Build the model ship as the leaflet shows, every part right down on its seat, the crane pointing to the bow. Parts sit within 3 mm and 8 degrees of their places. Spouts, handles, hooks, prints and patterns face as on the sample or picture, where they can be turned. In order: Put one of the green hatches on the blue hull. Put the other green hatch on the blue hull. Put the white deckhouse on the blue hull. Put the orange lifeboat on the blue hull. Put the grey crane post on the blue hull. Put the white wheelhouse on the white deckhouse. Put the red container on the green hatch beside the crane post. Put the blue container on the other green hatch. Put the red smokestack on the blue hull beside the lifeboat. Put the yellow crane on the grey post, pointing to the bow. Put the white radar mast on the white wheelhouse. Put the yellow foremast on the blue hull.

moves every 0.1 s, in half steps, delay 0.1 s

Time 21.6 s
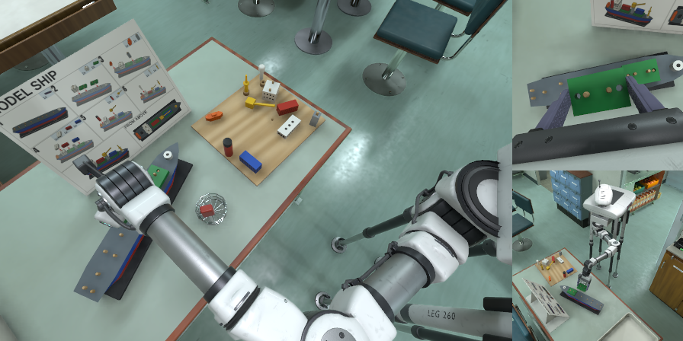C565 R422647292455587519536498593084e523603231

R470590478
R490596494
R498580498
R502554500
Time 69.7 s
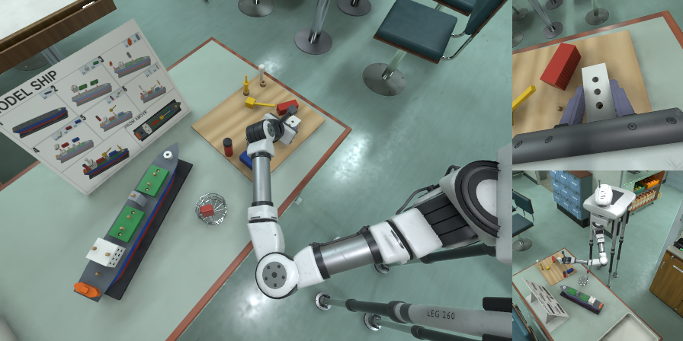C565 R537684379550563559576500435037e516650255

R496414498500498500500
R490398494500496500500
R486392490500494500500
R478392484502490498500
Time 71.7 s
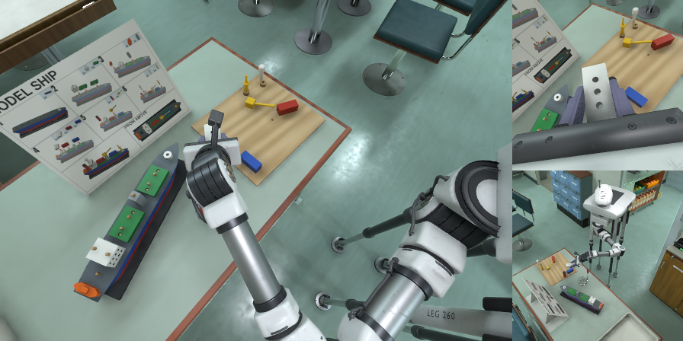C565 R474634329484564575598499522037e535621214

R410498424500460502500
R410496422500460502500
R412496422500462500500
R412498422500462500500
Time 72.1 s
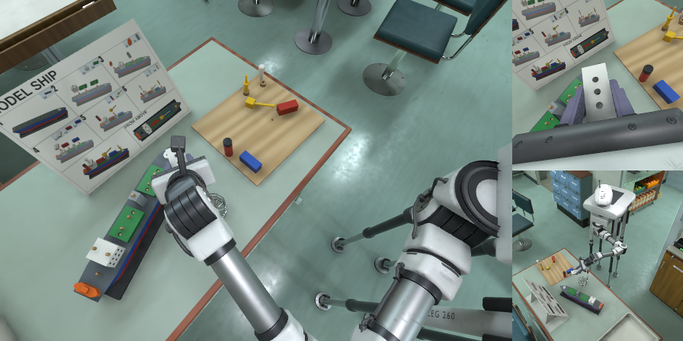C565 R455634312463563568588499548037e539618211

R410498422500462500500
R412498422500460502500
R412498422498460502500
R414500420498462500500
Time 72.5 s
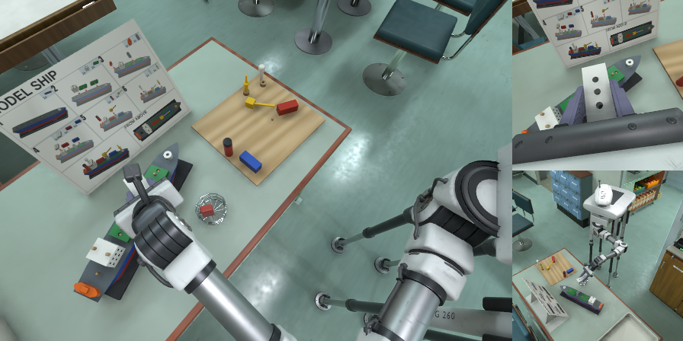C565 R438634298448563558573498568037e539615211

R414504420500462500500
R414514420500462502500
R418524424500462502500
R434548438498470500500
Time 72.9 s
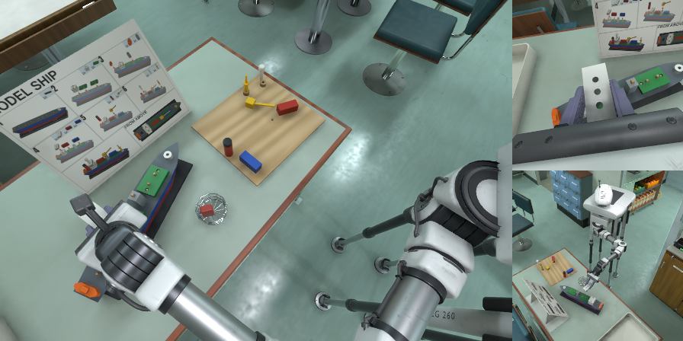C565 R418636279433563539549498587037e535611215

R452570456498478500500
R474580478500488500500
R492574492
R500554500
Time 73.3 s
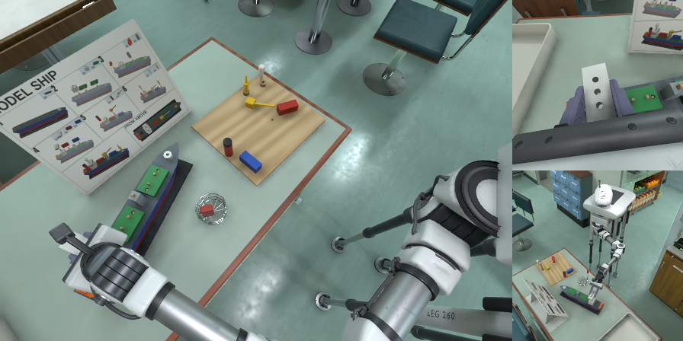C565 R409650271429564529537498593037e533617216

R502532502
R502514502
hold
R500500500
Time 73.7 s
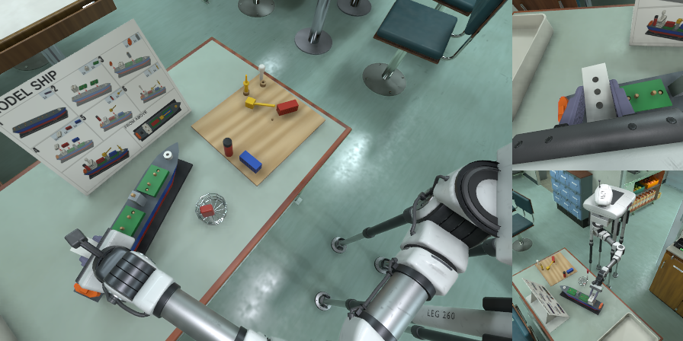C565 R409656271429564529537498593037e533620216

hold
hold
R500504500
R500510500
R500512500
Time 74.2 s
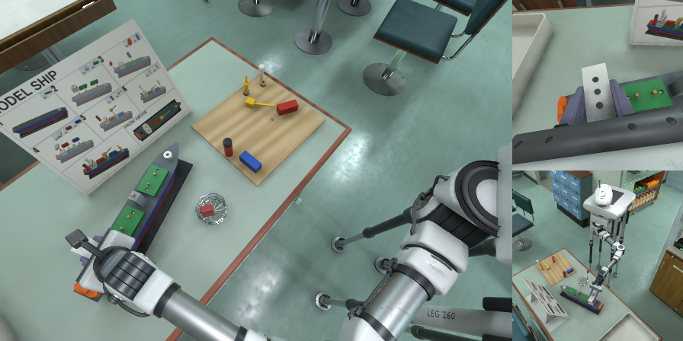C565 R409657271429564529537498593037e533620216

R500510500
R502510500
R502510500
R500510500
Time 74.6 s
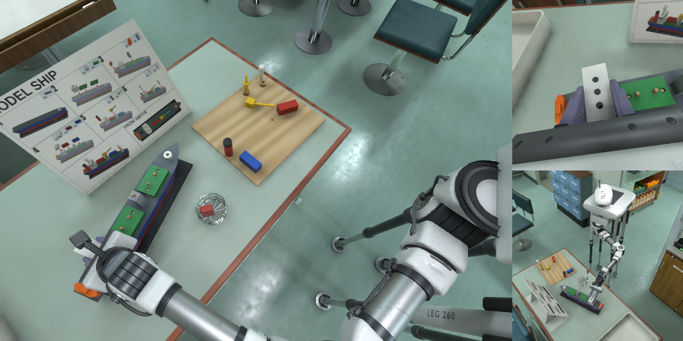C565 R409659271429564529537498593037e533621216

R500512500
R500512500
R498512500
R498512500
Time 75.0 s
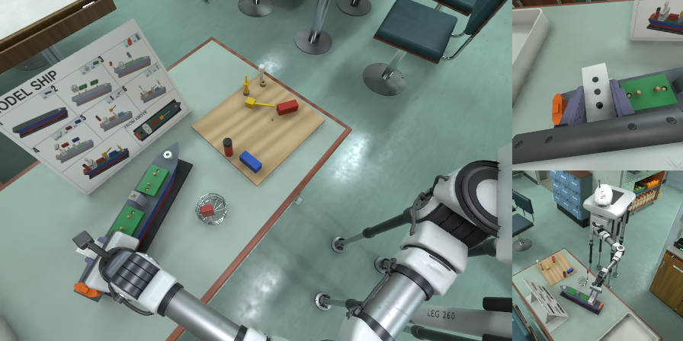C565 R409661271429564529537498593037e533622216

R498512500
R498516500
R498520500500500500500
R498522500
hold
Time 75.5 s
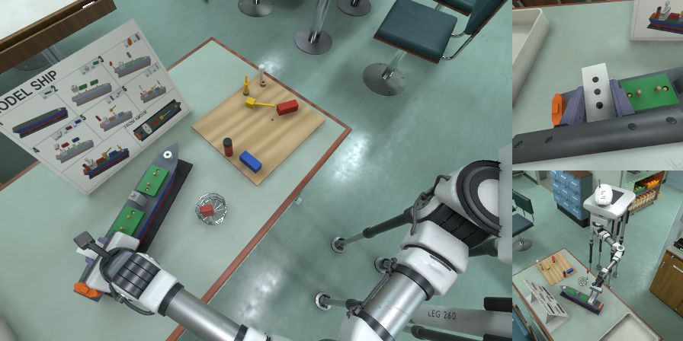C565 R409661271428563529537498593037e533623216

hold
R498512500500500498515
R500502500
R500500500500500500500
hold
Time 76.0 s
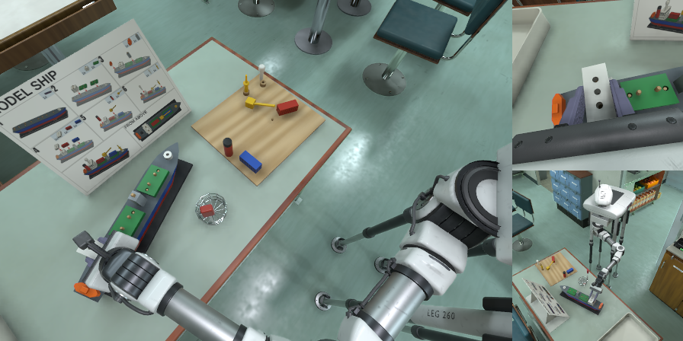C565 R409661271429564529537498593047e533622216

hold
hold
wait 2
Re498480500
hold
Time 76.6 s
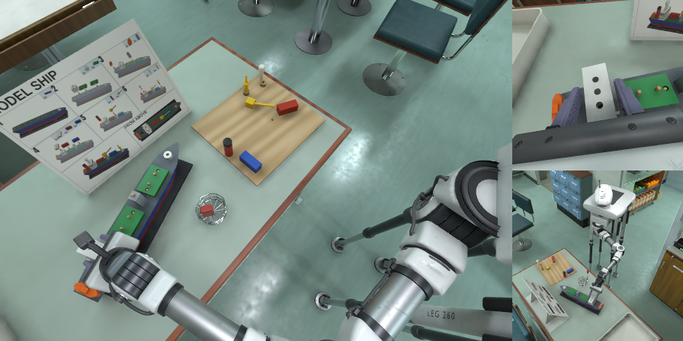C565 R409661271429564529537498593052e533621216

R500496500e496434506
Re496410512
R500494498e494414518
R500500498500500500500e494430522
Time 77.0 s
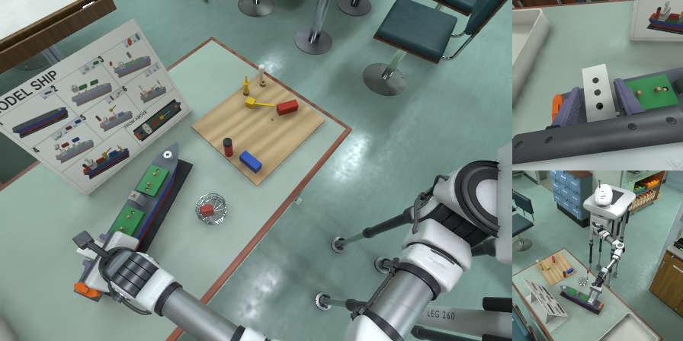C565 R409661271429564529537498593052e532606218

Re494436524
R500498500e494444526
R500498500e498464518
hold
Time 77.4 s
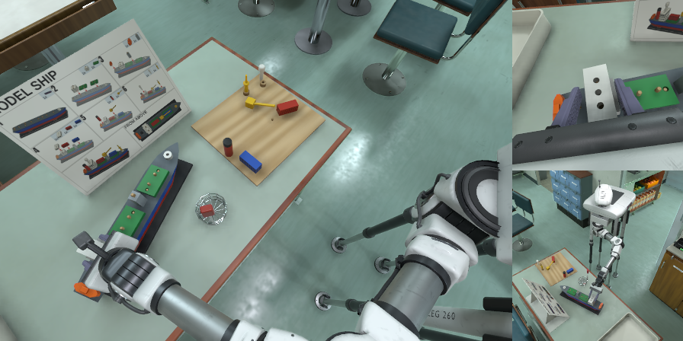C565 R409661271429564529536498593052e531595223

hold
hold
hold
R508486496
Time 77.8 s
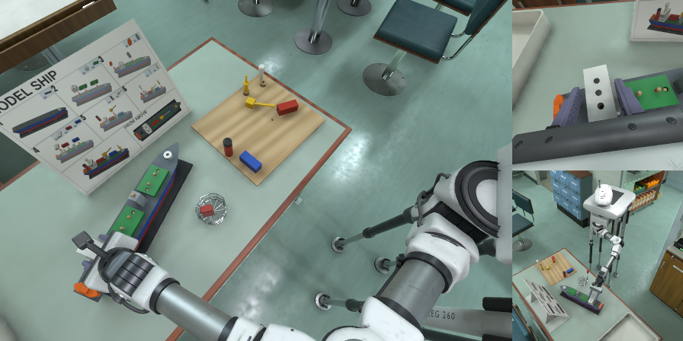C565 R409661271429564529537498593052e531595223

R516468494500500500496
R528442490
R538424488e544460474
R548410488500498500500e552472462
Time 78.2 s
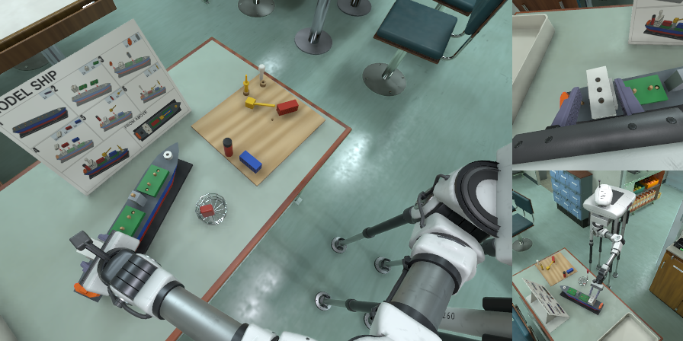C565 R413653269429564529536498593051e534590221

R554408492e556488454
R560408496500498498500e556498454
R566412504500496498500e554506456
R572420518500496500500e548508462
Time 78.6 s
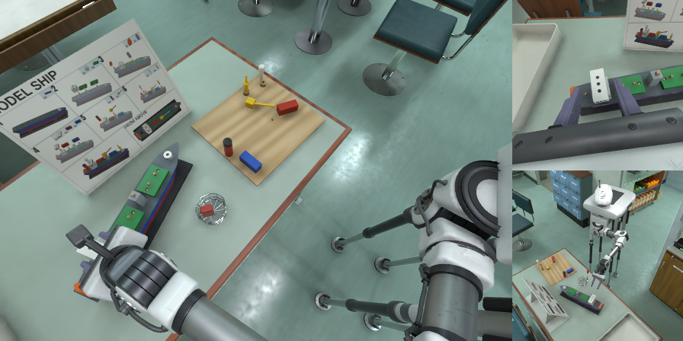C565 R427631268428564527535499594048e549586211

R576430530502494500500e540512468
R582452546502492498500e526522474
R582472560500488498500e516512486
R578496574500488498500e498510498
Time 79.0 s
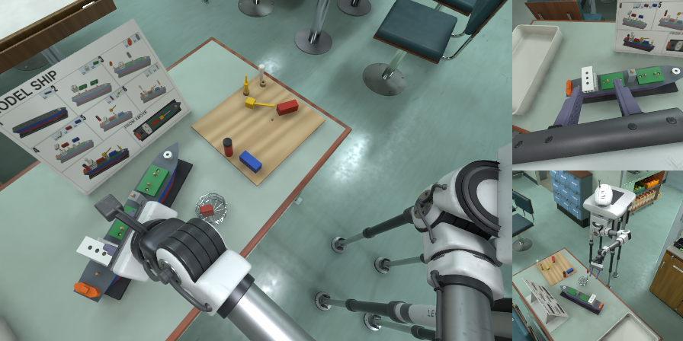C565 R444620277427565523529498596048e556588206

R572514582500488500500e482512506
R568526584500488500500
R566532584500488498500e460504524
R566534586500488498500e446514532
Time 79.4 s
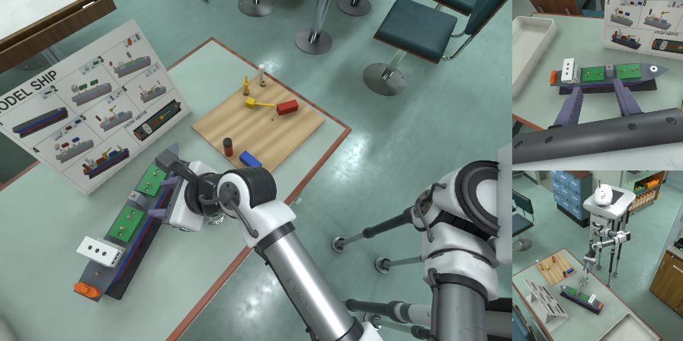C565 R457623292426565517521499598048e553589207

R564534586500488498500
R564534584500488498500
R566532584500488498500e432500562
R566534584500488498500e422518572
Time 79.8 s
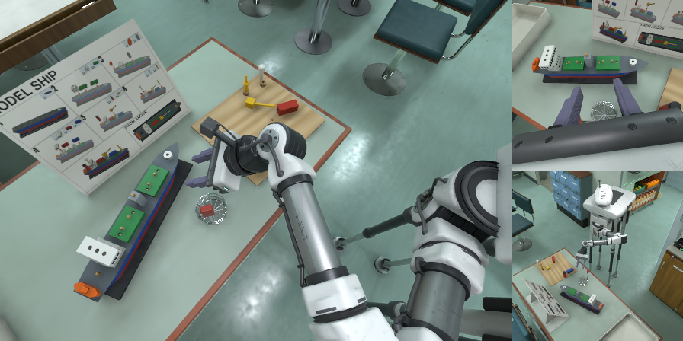C565 R473631312425566509511499599048e538590219

R564534584500488500500
R564534584500486500500
R568532584500486498500
R568534584500488498500
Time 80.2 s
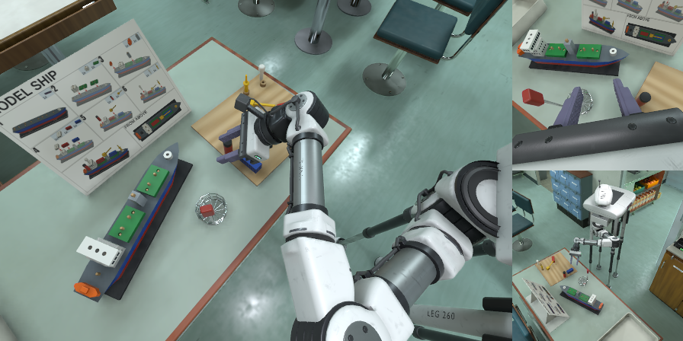C565 R487639329425567502502499600048e522590239

R566534584500488498500
R566534584500488498500e463486634
R566532584500488500500e475486638
R566532582500488500500
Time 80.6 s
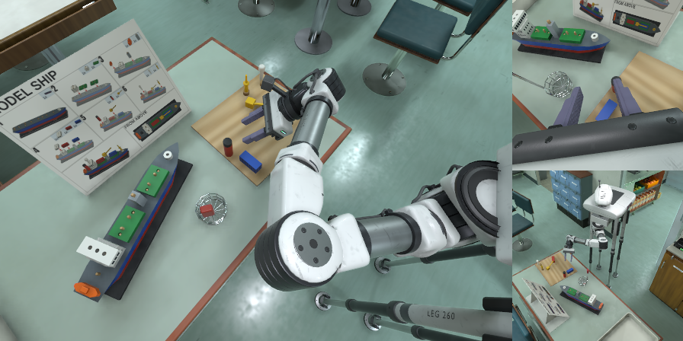C565 R501646347426567495493499600048e513588267

R566532584500488498500
R566534584500488498500e505504638
R568534584500488498500e519494634
R568532582500490500500e527502628
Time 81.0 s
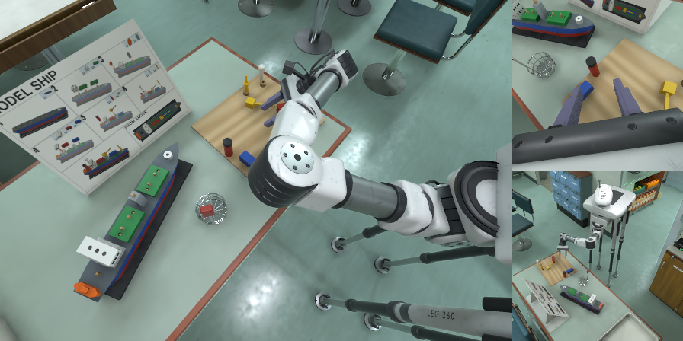C565 R514653364427568488483500599048e514589296

R566532582500490498500e539500624
R564534582500488498500e543510618
R564536582500488498500e551510612
R562542582500488498500e557518608
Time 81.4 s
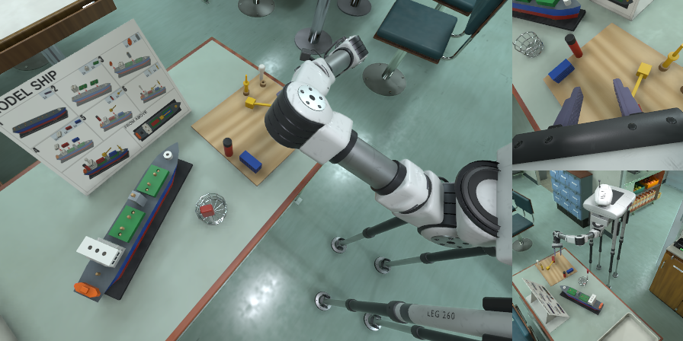C565 R528660381429568481475501597048e522591322

R556548580502488500500e564512600
R544560568502490500500e558522584
R530566554502492500500e542538564
R510560532
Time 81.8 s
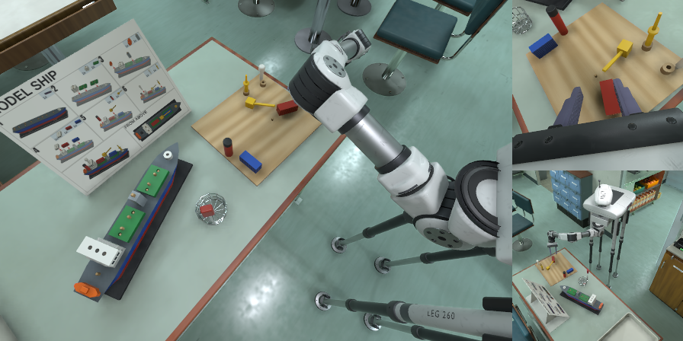C565 R538672396431568475467501594048e534597340

R496544512
R492522500
hold
R500500500
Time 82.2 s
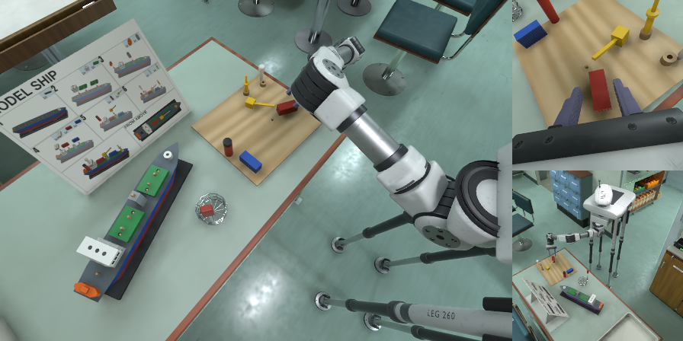C565 R537678397431569475466500594048e534600342

hold
R500502500
R494514498
R488526496
R484532494500498498500
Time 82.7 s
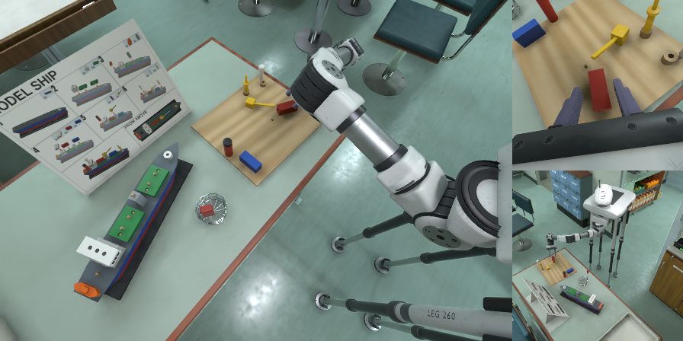C565 R536681397432569475467500594048e534602342

R484530494
R488522496500500500500
R494512498500502500468
R498506500
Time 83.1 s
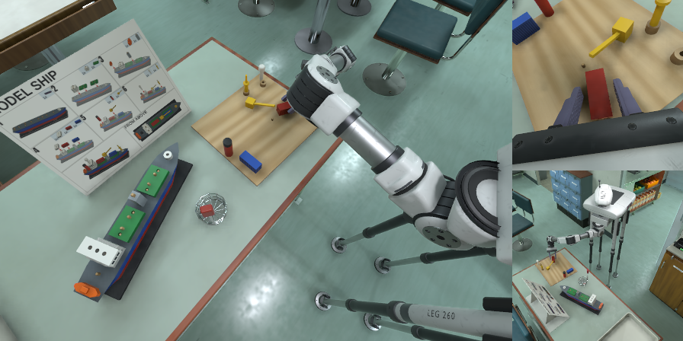C565 R533686396432569475466501594048e533604341

R500504500500500500500
R500502500
hold
hold
